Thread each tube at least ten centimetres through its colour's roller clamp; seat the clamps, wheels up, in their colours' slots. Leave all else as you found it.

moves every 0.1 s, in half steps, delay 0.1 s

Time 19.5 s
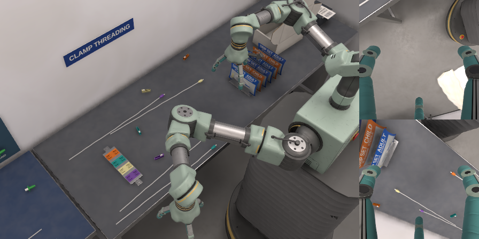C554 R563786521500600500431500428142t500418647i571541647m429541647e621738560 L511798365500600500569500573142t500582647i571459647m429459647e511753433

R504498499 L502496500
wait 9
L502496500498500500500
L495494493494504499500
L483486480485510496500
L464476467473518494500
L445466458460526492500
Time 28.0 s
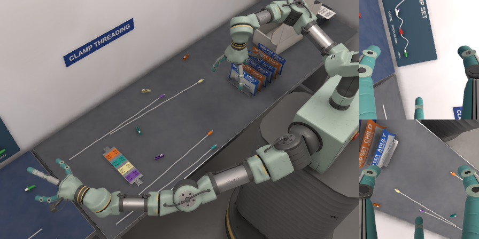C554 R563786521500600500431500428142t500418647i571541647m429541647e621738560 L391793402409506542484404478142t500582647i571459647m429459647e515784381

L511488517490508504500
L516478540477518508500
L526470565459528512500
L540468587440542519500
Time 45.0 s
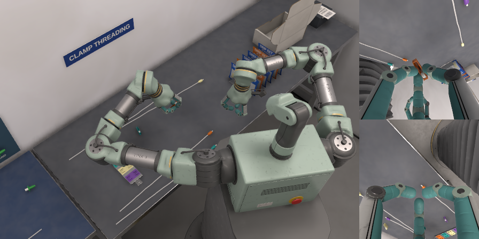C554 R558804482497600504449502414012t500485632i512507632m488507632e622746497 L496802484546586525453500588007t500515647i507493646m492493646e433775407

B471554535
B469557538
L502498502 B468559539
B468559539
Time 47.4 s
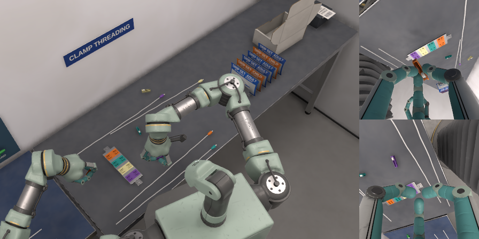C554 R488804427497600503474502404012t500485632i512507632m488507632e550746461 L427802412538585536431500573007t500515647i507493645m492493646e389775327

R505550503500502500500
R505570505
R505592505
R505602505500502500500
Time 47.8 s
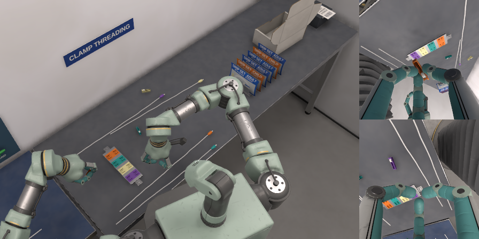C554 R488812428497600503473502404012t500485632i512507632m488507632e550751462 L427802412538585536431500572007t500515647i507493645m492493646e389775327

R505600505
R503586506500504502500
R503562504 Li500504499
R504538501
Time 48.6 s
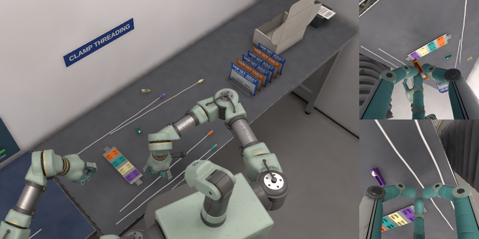C554 R488834429496600504471502404012t500485632i512507632m488507632e551767462 L427802412538585536431500573007t500515647i507493645m493493646e389775327

R504510501500498498500
R505522503497498496500
R507538505495496495500
R507544505495496495500
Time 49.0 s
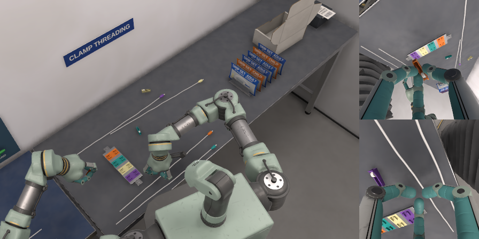C554 R489837430498600503472502404012t500485632i512507632m488507632e551769462 L427802412538585536431500572007t500515647i507493646m493493646e389775327

R505540503495498497500
R502530502
R502516500
hold
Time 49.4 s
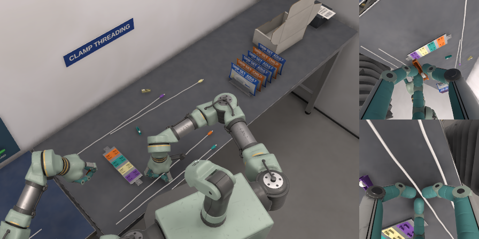C554 R489844430500600500473500404012t500485632i512507632m488507632e551773462 L427802413538585536431500573007t500515647i507493646m493493646e389775327

hold
Rt500504500i497498500m503498500
Rt500505500i496498500m504498500
Rt500501500i499500500m501500500
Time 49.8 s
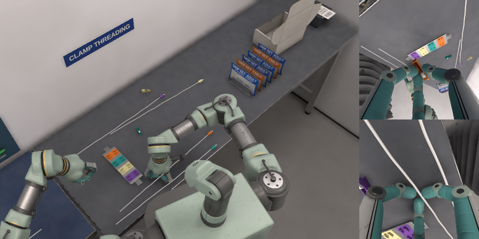C554 R489844430500600500473500404009t500487632i511506632m489506632e551773462 L427802412538585536431500573007t500515647i507493646m493493646e389775327

Rt500502499i497498498m503498498
Rt500503498i495497497m505497497
Rt500504498
R502498500
Ri496498498m504498498
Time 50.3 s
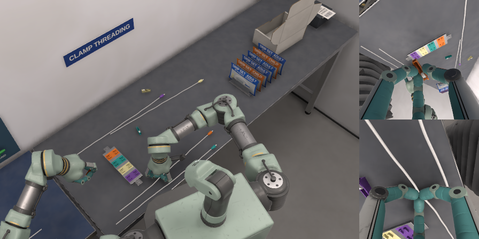C554 R489844430500600500473500404002t500490631i508504631m492504631e551773462 L427802413538585536431500572007t500515647i507493646m493493646e389775327

hold
hold
Rt500503498
R502494500
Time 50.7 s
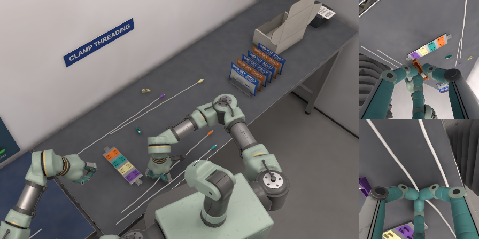C554 R489844430500600500473500404002t500490632i507504631m493504631e551773462 L427802412538585536431500573007t500515647i507493646m493493646e389775327

R502482500
R502468500 Li499504499
R500450502496500503500
R499438504495500505500t500503499
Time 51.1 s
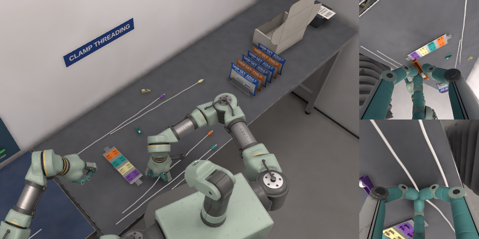C554 R489842431500600500473500404002t500491632i507504631m493504631e551772462 L427802413538585536431500573007t500515647i507493646m493493646e389775327

R495424509491500509500
R494414511488500512500
R490404514486502514500i497498498
R486400516484502517500t500502499i497499499m503498499
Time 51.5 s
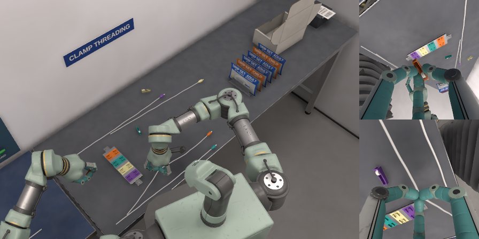C554 R488828432494600494473493404001t500491632i507504632m493504632e556764464 L427802412538585536431500573007t500515647i507493646m493493646e389775327

R481402521484502517500i498499499m502498499
R472410531484502517500t500501499m502499499
R460424543486502514500i499499499
R448444553486504512500m501499499
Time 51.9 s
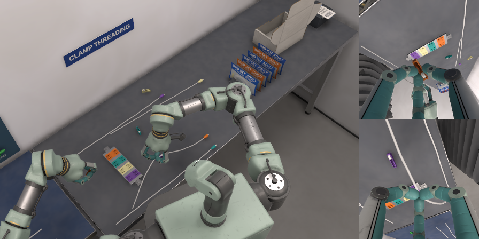C554 R483812436485598485473482405002t500491632i507504632m493504632e559759465 L427802412538585536431500573007t500515647i507493646m493493646e389775327

R441464560487504510500t500501500i499500500
R435480563489504510500m501500500
R435492565493504509500i499500500
R435496565493504507500
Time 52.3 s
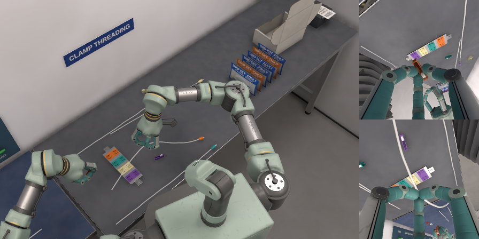C554 R474806445479595479472474408002t500491632i508504632m492504632e556758464 L427802413538585536431500572007t500515647i507493646m493493646e389775327

R436498567493504507500
R437498564493504507500
R441498560495504507500
R448498553495504505500
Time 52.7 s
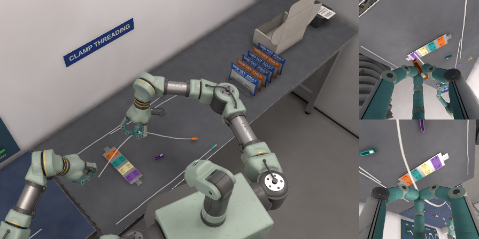C554 R462806457475593475472468410002t500491632i508504633m492505633e546758461 L427802413538585536431500572007t500515647i507493646m493493646e389775327

R456498545497504505500
R465498536497504505500
R476496526 Lt500495498i498505498
R484496517
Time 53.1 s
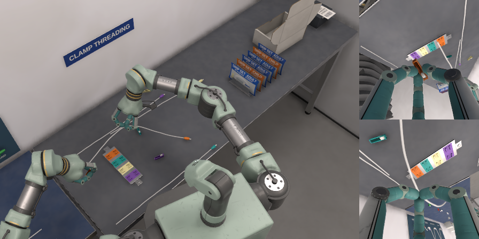C554 R452806466472592472471464411002t500491632i508504633m492505633e534757456 L427802412538585536431500572007t500515647i507493646m493493646e389775327

R493496507500500502500
Lt500494497i499503499
hold
hold
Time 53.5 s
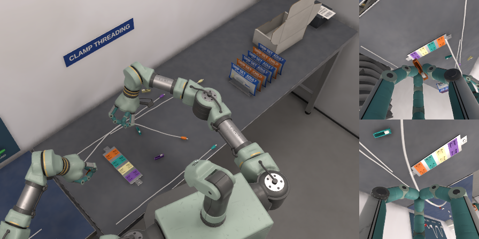C554 R450806468471591472471464412002t500491632i508504633m492505633e532757455 L427802412538585536431500573007t500515648i507494646m493494646e389775327

hold
hold
L494506501500498502500
L482518503501494504500
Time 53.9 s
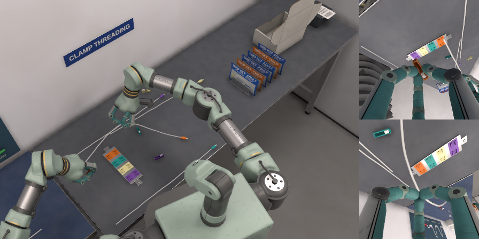C554 R450806468471591472471464412002t500491632i508504633m492505633e532757455 L427802413538585536431500573007t500515647i507494646m493494646e389776327

L466538505499490506500
L453552507499488508500
L441564511500484512500
L437568514502482512500
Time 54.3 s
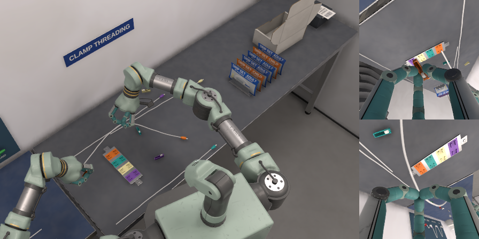C554 R450806468471591472471464412002t500491632i508504633m492505633e532757455 L422807414534586538428498569007t500515647i507494646m493494646e389777325

L448558518502484512500
L465544524502486510500
L490518528
L510500527
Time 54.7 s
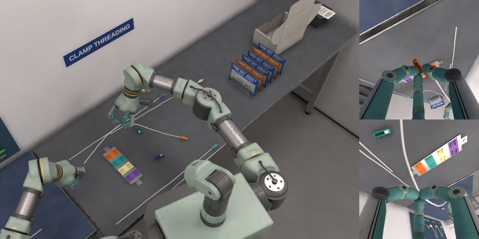C554 R450806468471591472471464412002t500491632i508504633m492505633e532757455 L412819417523588541421492561007t500515647i507494646m493494646e390780325

L515490518
hold
hold
hold
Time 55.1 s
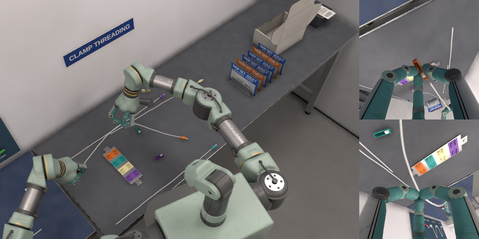C554 R450806468471591472471464412002t500491632i508504633m492505633e532757455 L413819421522588541421492561007t500515647i507494646m493494646e390781328

L505492505
L508488511502502500500
L510484515
L512482514502502500500
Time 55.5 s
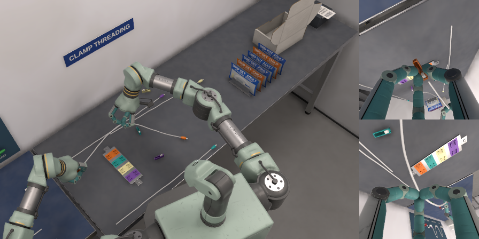C554 R450806468471591472471464412002t500491632i508504633m492505633e532757455 L414817422523588542421491561007t500515647i507494646m493494646e390781329

L514480512
L514480512
L517478516
L519476519500500502500
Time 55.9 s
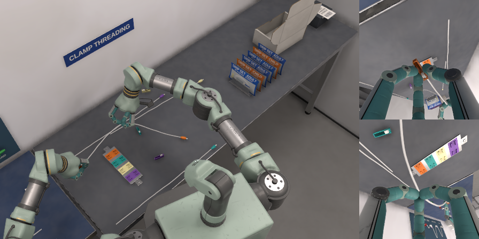C554 R450806468471591472471464412002t500491632i508504633m492505633e532757455 L416814425523588542422491561007t500515647i507494646m493494646e390780333

L522476523498500502500
L524476525497500505500
L526478526
L526476526
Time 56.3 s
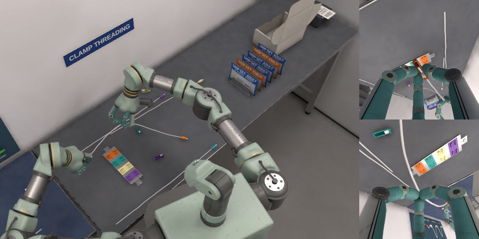C554 R450806468471591472471464412002t500491632i508504633m492505633e532757455 L419811428522588541422491562007t500515647i507494646m493494646e390780338

L526478524500500500500
L524480523
L517486516
hold
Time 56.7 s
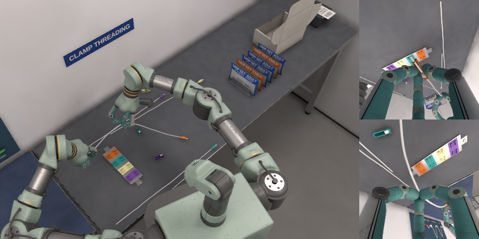C554 R450806468471591472471464412002t500491632i508504633m492505633e532757455 L423808433522589541422491561007t500515647i507494646m493494646e391779344

hold
hold
R504502497 L506500501
R504506497 L509502507
R504516497502500500500 L516510514500498500500
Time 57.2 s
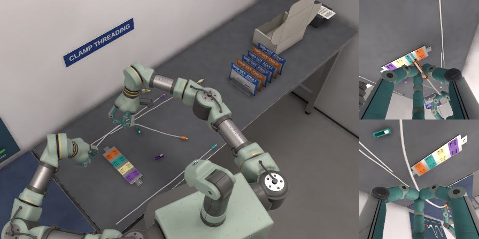C554 R450806468471591472471464412002t500491632i508504633m492505633e532757455 L423808433522589541422491561007t500515647i507494646m493494646e392779346

R504522497502500498500 L521516521500494500500
R504532497504500497500 L527524528
R502538498 L532530534500498500500
R502546498504500497500 L534536539500502500500
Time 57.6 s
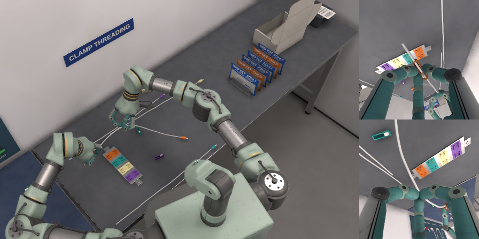C554 R450811468472592473470465411002t500491632i508504633m492505633e532759455 L427811438521589541420491560007t500515647i507494646m493494646e393781349

R502550498503500495500 L537540541
R501552496503500495500 L537542543496502503500
R503556495503500495500 L537544543491502505500
R503556495506500497500 L535540543485508510500
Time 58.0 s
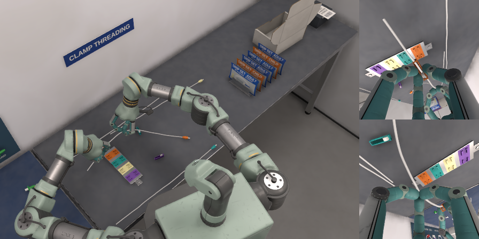C554 R450820467474593475470467411002t500491632i508504633m492505633e530764454 L433819445521589540421491561007t500515647i507494646m493494646e396785357

R503558495506500497500 L535538541480512513500
R501556496506500497500 L530536536476514516500
R501552496504500497500 L525536530474514516500
R501548496503500495500 L516534522476512514500
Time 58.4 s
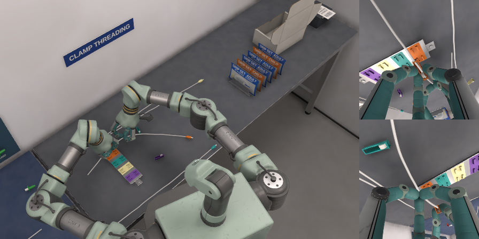C554 R450831467476594477469471410002t500491632i508504633m492505633e529769453 L438827452516595527426494567007t500515647i507494646m493494646e402784370

R502544498 L508530515478508512500
R501540496504500497500 L505526509481506509500
R503532495 L503522506485506508500
R504522497 L503516504491504505500
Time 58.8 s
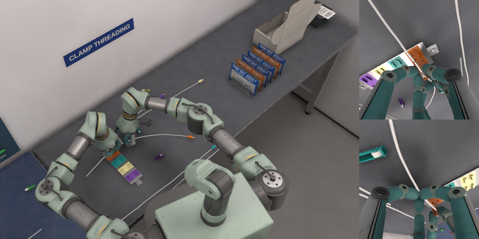C554 R449839467478595479468473409002t500491632i508504633m493505633e527774450 L439833454511598513430498571007t500515647i507494646m493494646e407781380

R504514497502500500500 L502510502493502505500
hold
hold
hold
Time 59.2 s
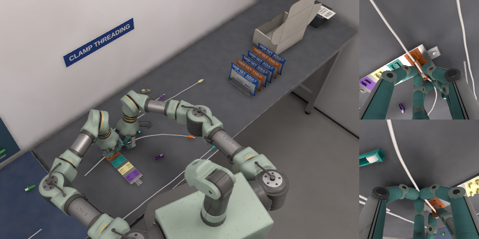C554 R449842467479596480468474409002t500491632i508504633m493505633e526776450 L439835455509599509431499572007t500515647i507494646m493494646e410780383

L504496499
hold
R506496497
R505496495
hold
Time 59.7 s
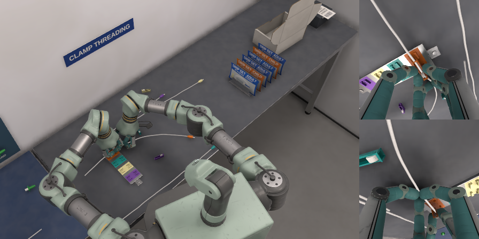C554 R449842467479596480468474409002t500491632i508504633m493505633e526776450 L439835455508599509431499572007t500515647i507494646m493494646e410780383

hold
hold
hold
hold
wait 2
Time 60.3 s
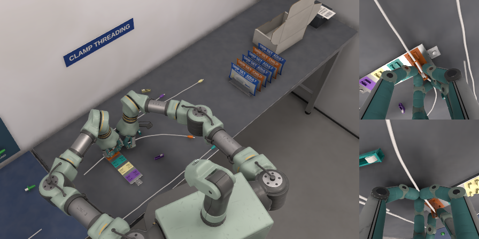C554 R450842467479596480468474409002t500491632i508504633m493505633e527776450 L439835455508599509431499572007t500515647i507494646m493494646e410780383

hold
hold
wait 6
L504504497500502498500
Rt500499500i501500500m499500500 L503512495498504498500
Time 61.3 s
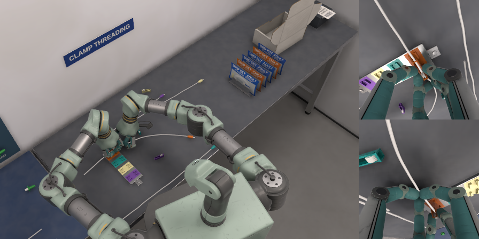C554 R450842467479596480468474409002t500491632i508504633m493505633e527776450 L439835455508599509431499572007t500515647i507494646m493494646e410780383

Rt500496500i503502500m497502500 L501516496
Rt500495500i504503500m495503500 L501512496498502502500
Ri504503500 L499506496499500504500
L499502494497500505500
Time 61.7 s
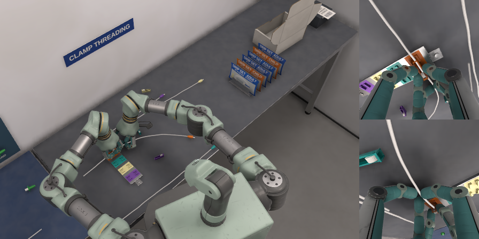C554 R450842467479596480468474409009t500487633i511506633m489506633e527776450 L439838454509599508432500574007t500515647i507494646m493494646e410781383

Rt500499500 L499500496491500509500
L502500500486500514500
hold
L502500500
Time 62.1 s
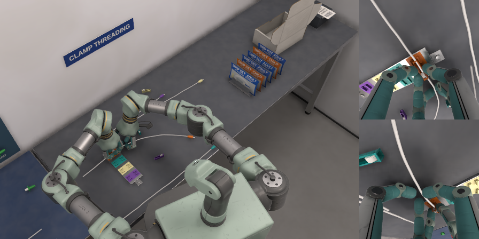C554 R450842467478596480468474409013t500486632i513508633m488507633e527776450 L439838454502600502432500574007t500515647i507494646m493494646e412779387

hold
hold
R504496497
hold
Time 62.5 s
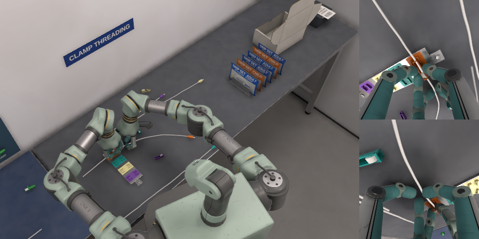C554 R450842467478596480468474409013t500486632i513508633m487507633e527776450 L439838454502600501432500574007t500515647i507494646m493494646e413778387

L502498500
hold
hold
hold
hold
